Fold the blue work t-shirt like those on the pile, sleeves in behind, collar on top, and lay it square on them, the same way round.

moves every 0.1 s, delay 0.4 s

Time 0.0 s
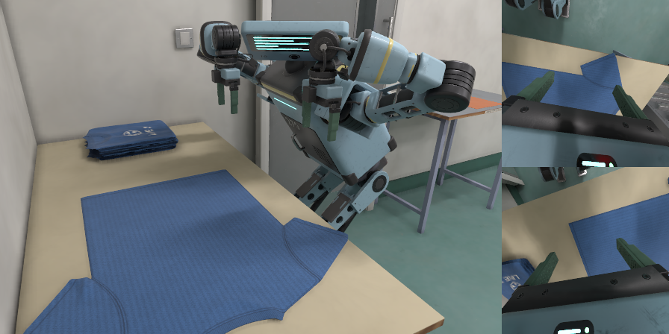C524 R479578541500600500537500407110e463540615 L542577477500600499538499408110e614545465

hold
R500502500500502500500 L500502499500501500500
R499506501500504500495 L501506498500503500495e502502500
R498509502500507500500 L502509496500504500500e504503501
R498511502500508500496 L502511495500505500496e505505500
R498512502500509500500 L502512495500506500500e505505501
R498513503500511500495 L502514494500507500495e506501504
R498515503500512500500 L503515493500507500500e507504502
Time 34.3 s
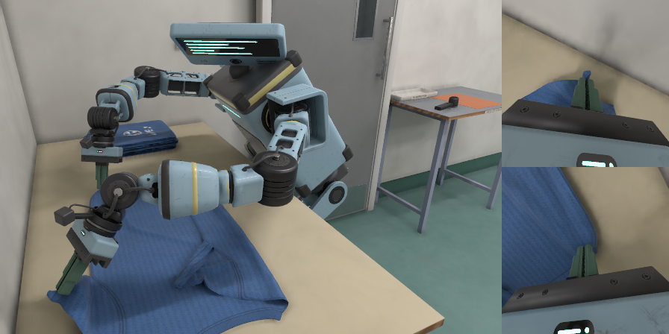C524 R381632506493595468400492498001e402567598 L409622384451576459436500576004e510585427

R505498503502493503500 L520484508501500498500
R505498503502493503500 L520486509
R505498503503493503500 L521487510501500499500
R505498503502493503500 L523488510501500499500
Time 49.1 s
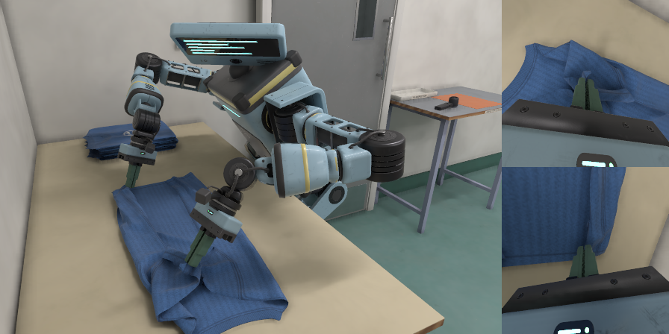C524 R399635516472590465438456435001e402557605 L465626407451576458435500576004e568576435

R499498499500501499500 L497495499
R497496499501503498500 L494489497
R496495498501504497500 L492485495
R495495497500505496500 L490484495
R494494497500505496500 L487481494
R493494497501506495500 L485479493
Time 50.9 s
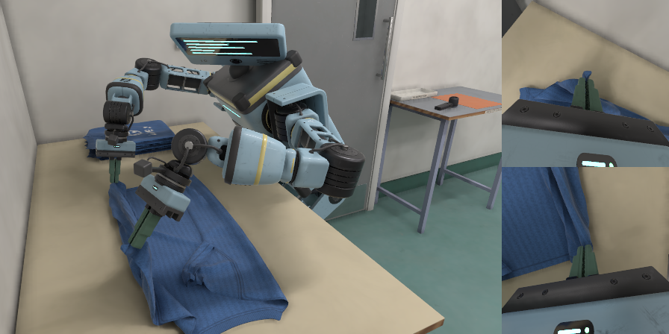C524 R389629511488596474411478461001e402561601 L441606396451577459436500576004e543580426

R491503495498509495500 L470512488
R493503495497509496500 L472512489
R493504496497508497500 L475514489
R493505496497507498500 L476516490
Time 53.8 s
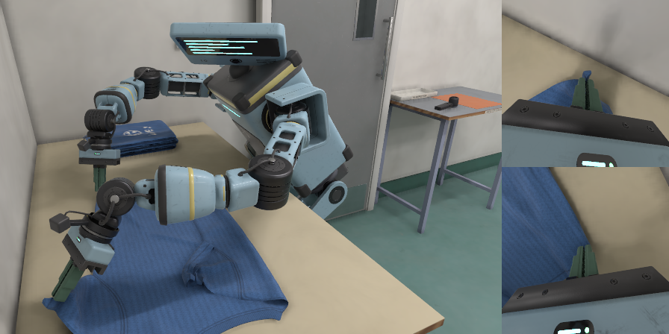C524 R379634506494594467400493496001e402568597 L408624382451577458435500576004e507588428

R504497504502494503500 L519488507
R505497503502494503500 L520487507
R505498503502494503500 L520488507
R505498503503493503500 L520490508
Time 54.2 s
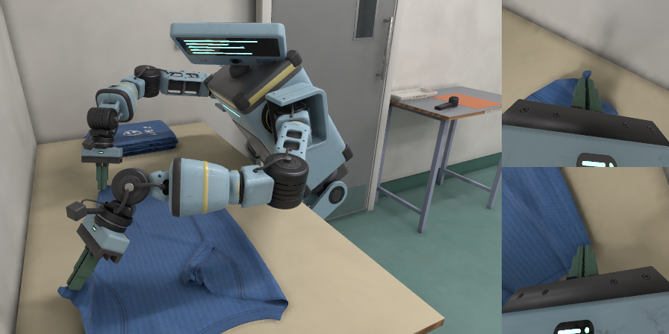C524 R381632507494595469401490489001e402567598 L415620385451576458435500576004e515587426

R506499504503493504500 L521492508
R507499504502493504500 L522495508
R506499504501493504500 L522496508
R506499504501493504500 L522497508
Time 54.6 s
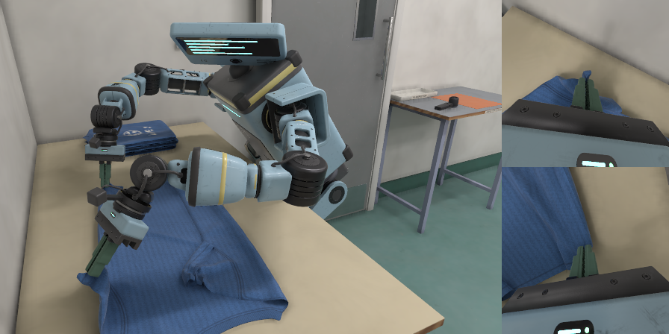C524 R383631508492595471403486481001e402565599 L422615387451576458435500576004e524584425

R507500504501492504500 L522498508
R507500504502492505500 L522498508
R507500505502493505500 L521499509
R508500505501493505500 L521502509
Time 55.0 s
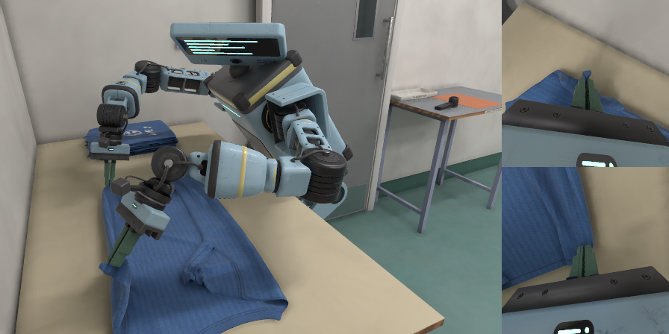C524 R386631510489596473407481469001e402563599 L433612391451576458435500576004e534583425

R508501505501492505500 L520504509
R509502504501492505500 L519507509
R509503504500493505500 L519510509501500500500
R509503505500493505500 L518511508
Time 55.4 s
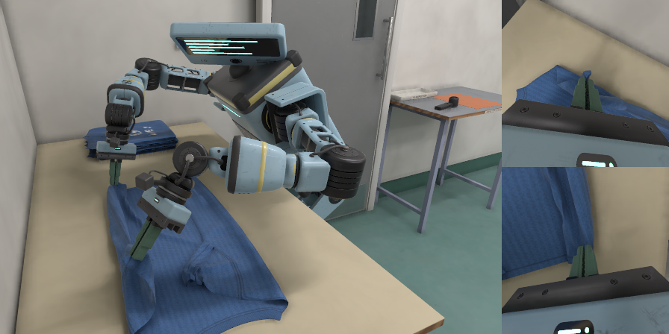C524 R389631512485595474413475458001e402561601 L443612395451576458435500576004e544581426

R508503505501493505500e501494502 L517510508
R508504504500494504500e502492501 L516510508
R508504503500494504500e501495502 L515511508
R507503503499495504500 L514510508
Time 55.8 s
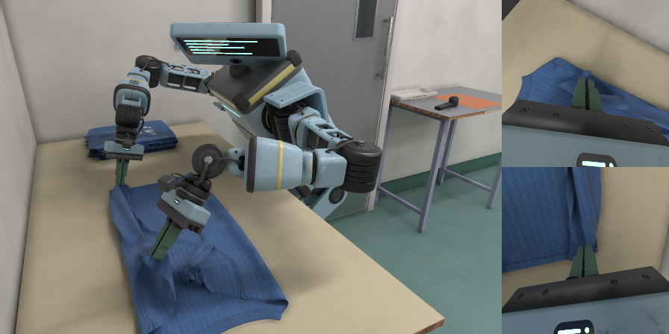C524 R393632514481594473420469448001e402559603 L451615399451576458435500576004e553579428

R506503504499496504500 L513510507
R506503504499496504500 L512510507
R506503503499496503500 L511510507e510501504
R505503502499496503500 L509508506e508502504
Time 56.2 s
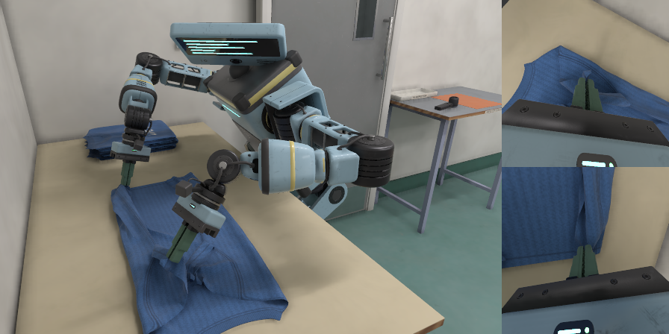C524 R396633515477593471427464442001e403556604 L457619402451576458435500576004e561577431

R504503502499496503500 L508507506e507498504
R504503502499497502500 L508508505
R503502502500498502500 L506507504
R502501501 L504504503
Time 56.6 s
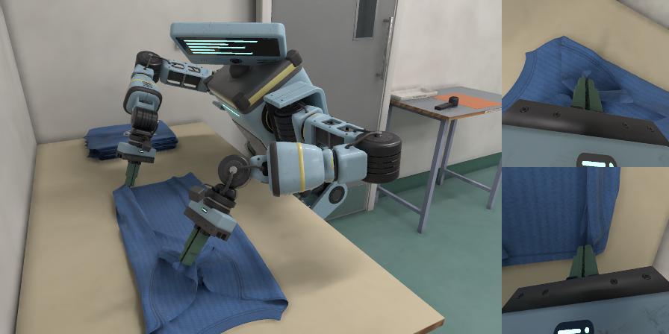C524 R399634517474591468433459438001e403556605 L463624405451576458435500576004e566576433

R501500500500499500500
L500500500
hold
hold
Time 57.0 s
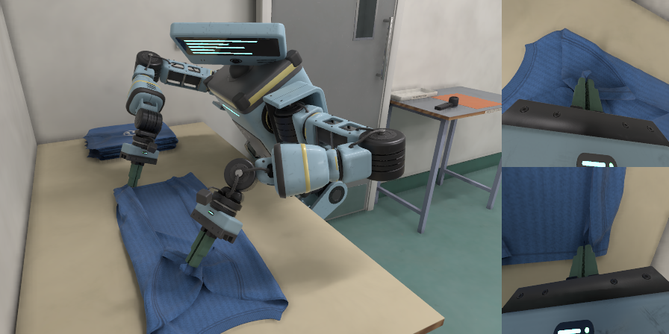C524 R400636518472590466438456435001e403555606 L466627407451576458435500576004e569575435

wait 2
R501500501 L502502501
R503501502500500501500 L505504503501500499500
R504501502500499501500 L508505505
R504501503500498501500 L509506506501500499500
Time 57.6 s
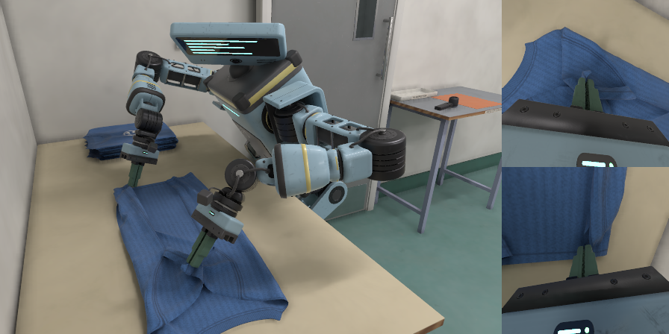C524 R400635518473590466438456435001e403556606 L466627407451576458435500576004e569575435

R505501504 L510507507501500499500
R506501504500499501500 L512507507501500499500
R506500503501498501500 L513507507502500498500
R506501503501498501500 L512506508502500498500
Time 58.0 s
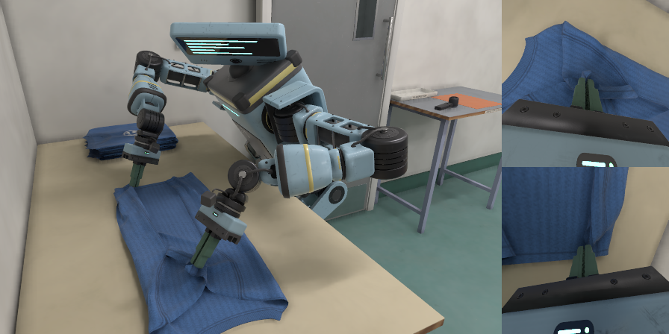C524 R402636518472590466439456434001e403555606 L468629409452577459435500576004e570574436

R505501503 L511505508502500498500
R505501504500499501500 L510505507502500498500
R504501503 L509504506502500498500
R503501502500499501500 L507502505501500498500
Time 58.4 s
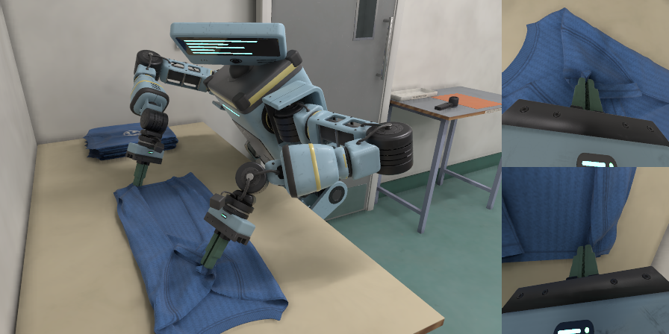C524 R404636520472589465441455433001e402555607 L473632412453579461435500576004e574573438

hold
hold
hold
hold
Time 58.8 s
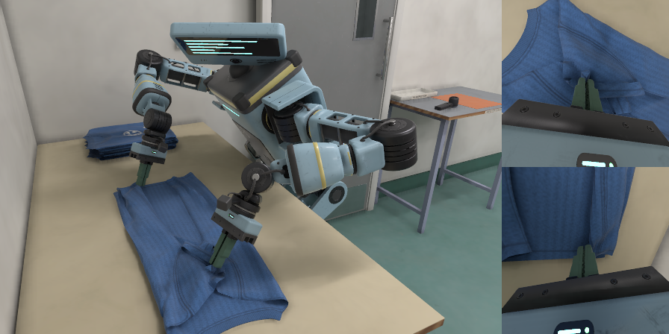C524 R406636521471589465443454432001e403555607 L478634415456582463435500576004e576571440

hold
hold
R500500500500500500512 L500500500500500500510
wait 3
R500500500500500500514 L500500500500500500514
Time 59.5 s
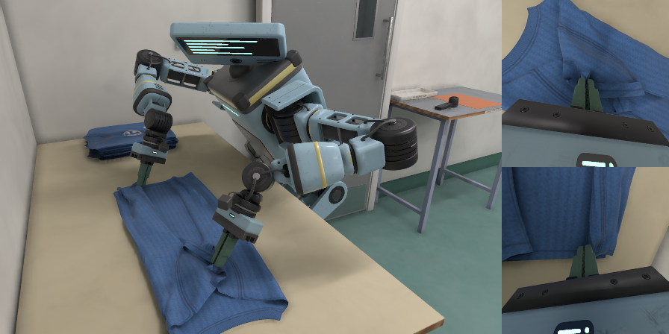C524 R406637521471589465443454432001e403555607 L478634415456582463435500576004e577571440

R500499500
R500499500500500500513 L500500500500500500513
R500499500
R499499499502501498500 L501499500
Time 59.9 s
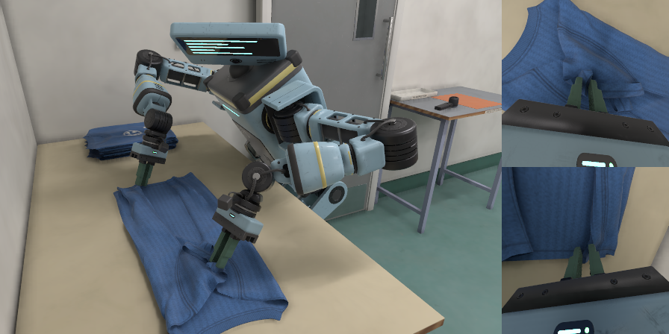C524 R406637521471589465443454432013e403555607 L478634415456582463435500576014e577571440

R498499498505504494500 L501498500e501503501
R497500496508506492500 L501496500
R497500495509506491500 L501495501501500499500
R497500496509506490500 L502494501
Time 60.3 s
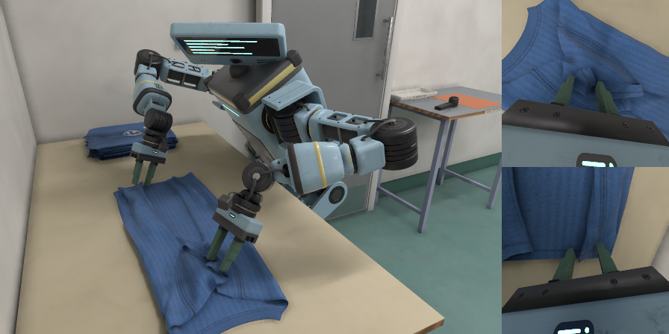C524 R406636521471589465443455432040e403554607 L478634415456582463435500576040e577571440

R498500497509507489500 L501493501
R499500497510507489500 L501492501
R499501496510507489500e504508483 L501491501501500499500
R500501496510508489500e505508482 L501491500
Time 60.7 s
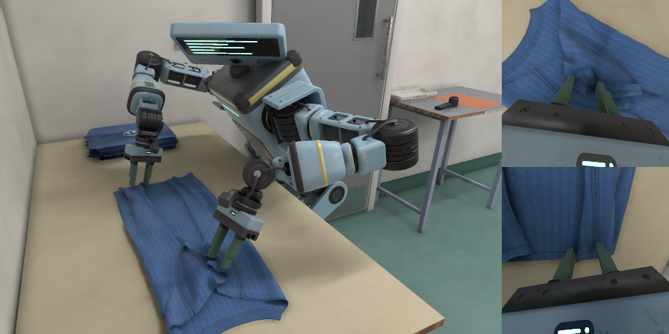C524 R405636520480596478432471433040e403555603 L479632416457582463435500576040e577571441

R500501498511508489500 L501490500
R501500498510508489500 L500489501500501499500
R502500497508508489500 L499488502501501499500
R504501498506507491500 L499486501501501499500
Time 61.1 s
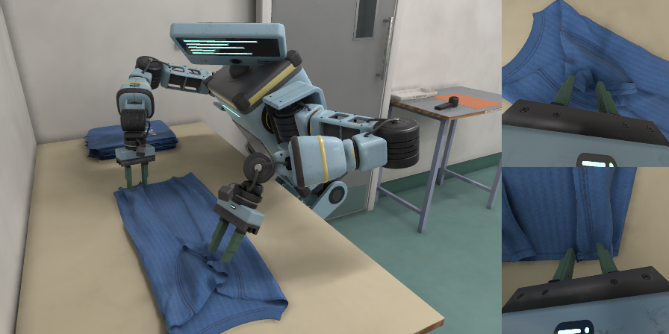C524 R405636518496600494422493438040e404559596 L479628416458583464435500576040e578571441

R506503499505507494500 L499485501
R508503500504507495500 L498483502500502499500
R509502502503506496500 L496481503501503499500
R510502503501504497500 L495479504501502499500
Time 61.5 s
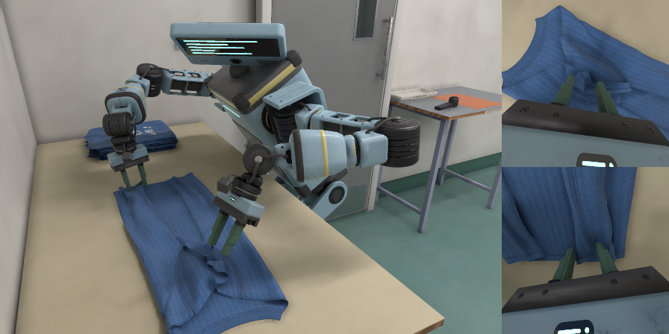C524 R405636517513599507415515449040e406564589 L479623417458584465436500577040e579571442

R511501505 L496478504500502499500e495504496
R512501506500501500500 L495478505500502499500e493507494
R514500506 L494478506501502499500e491504493
R515500507 L493478506501502499500e489503492
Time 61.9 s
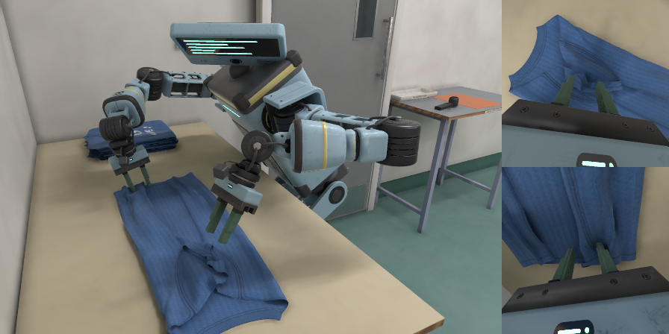C524 R409637517520597510413523457040e407567586 L478616418458585467438500579040e578570441

R516500507 L493479507501502499500
R516500507 L492479507501502499500
R515500507 L492482508500502499500
R513499507500501500500 L490483510500502499500
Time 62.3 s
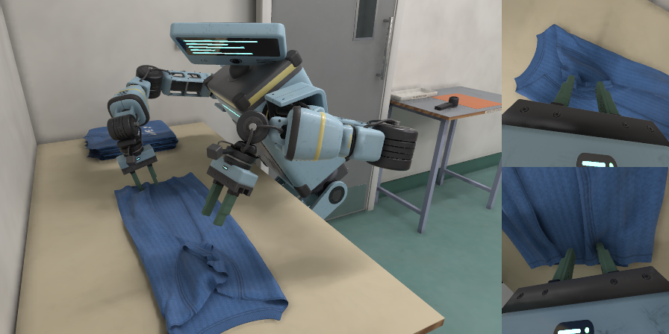C524 R415638520522597510412524459040e406566589 L476605420459586470441500581040e575572439

R512498506500503500500 L488483512501502499500
R511494506500506501500 L486483514501502499500
R509488506499509502500 L484483516500502500500
R508482506499511503500e502479509 L482484518500502500503
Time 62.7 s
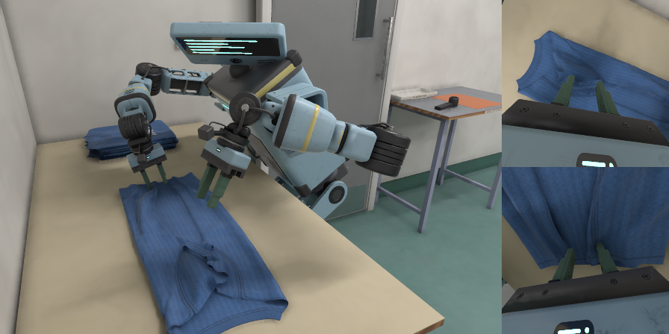C524 R421638523521597510412524459040e405564591 L473597424459587471444500583040e569573435

R507479506499511503500 L481486520501502499500
R507480505499511503500 L481489520501502499500
R507483505500512504500 L482491518500502499500
R507485506500513504500 L484494517500502499500
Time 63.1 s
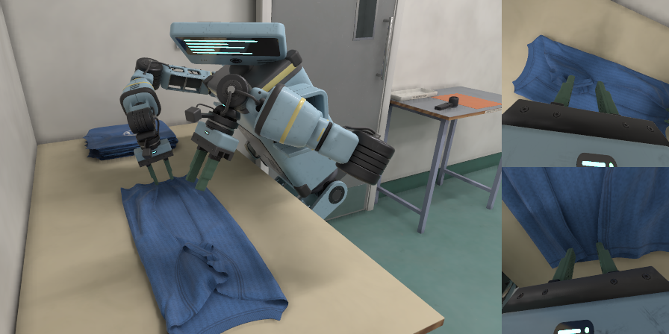C524 R426634525520598507407521468040e405560595 L466589430459587474446500584042e558575430

R507486506500513504500 L486497515501502499500
R507487505501513503500 L487499514
R507488505501513503500 L488500513500502499500
R507488505500513503503 L489501512
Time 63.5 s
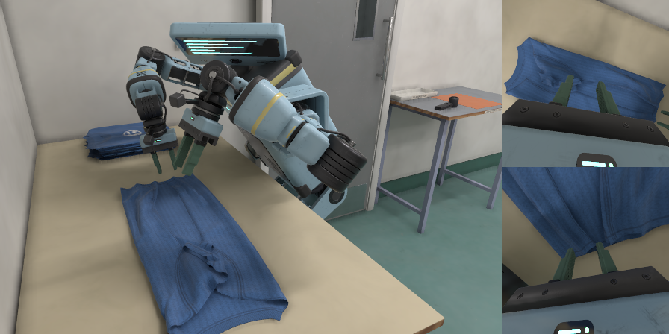C524 R429626528515599503402515485040e406551598 L458585439459588476449500586043e542576426

R506488505500512504500e503491505 L489501511501501499500
R506489505501511504500e500498504 L490500510501501499500
R506490505501511503500e498502504 L491500509
R505491504500511503500e499499504 L492500509500502500500
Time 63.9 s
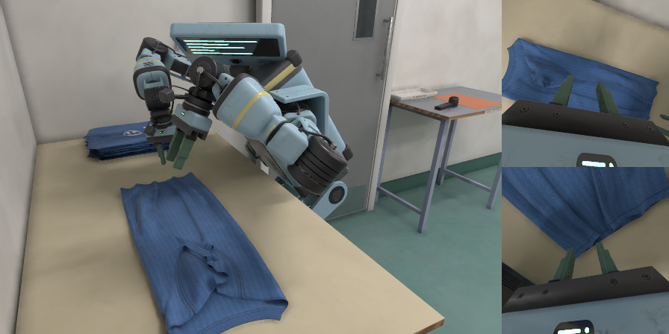C524 R432620530510599501401510505041e409543601 L453584445460589477451501587043e532577425

R505491504500511503500e501496503 L492500509501502500500
R505491504501510503500e500499502 L493500507
R505493504501509502500e500500501 L494500506500501499500e493495502
R504495503500507502500e501498501 L496500505
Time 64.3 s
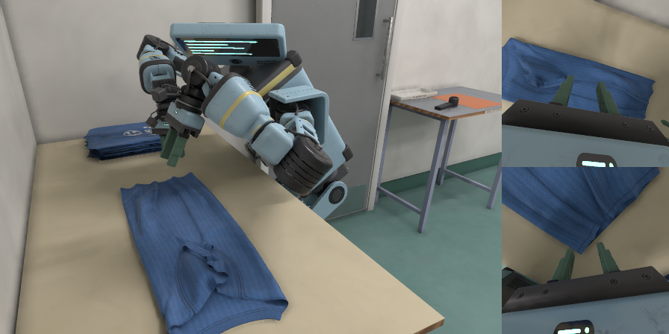C524 R435615532505600500403505523043e409541603 L449584449461589478452500588043e524577425

hold
R501499500500501500500
hold
hold
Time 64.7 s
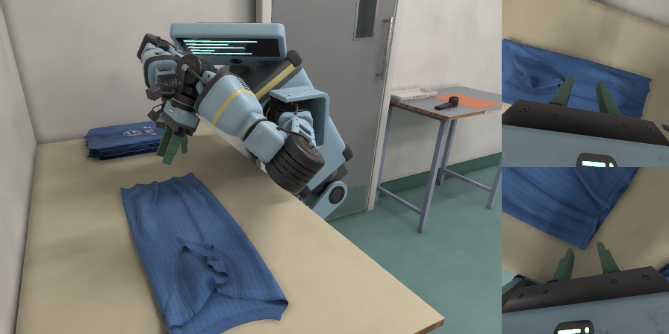C524 R437612534501600500407501537043e410540604 L446584452461590480454500589043e520576425

R499500501 L499500500
B500501499
R499500501 L500500501 B499502499
R499500501 L500500501 B499503499
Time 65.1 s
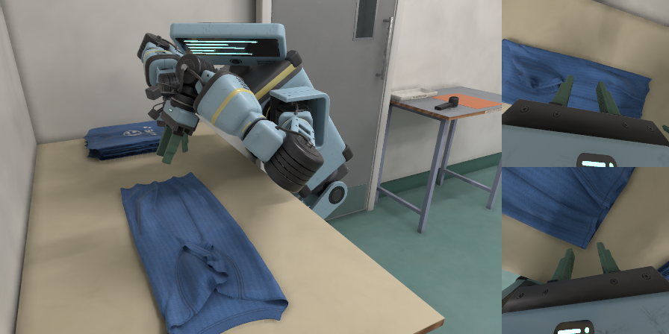C524 R437611534500600500408500539043e410540604 L446584452461590480454500589043e520576425

R498500502500499500500 L500500502500499500500 B499504498
R497500503 L499500503 B499505497
R497500503 L498500504 B499506496
R497500503500499500500 L499500504 B498508496
